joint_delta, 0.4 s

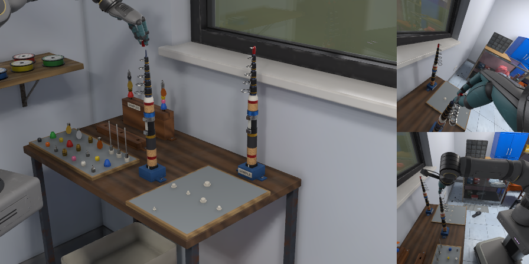R joints -25 40 -48 57 -11 78 107, 586 -130 403, 36 -12 -93, -33 -94 0, 0, tips 13 31 105, 14 48 106, 5 37 57. Torso joints 564. Base. Camera -677 -905 748, 83 41 -38, 43 -90 -2

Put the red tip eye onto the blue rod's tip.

R511518506495507488505500t501505499i500494498m500500500 B500500500
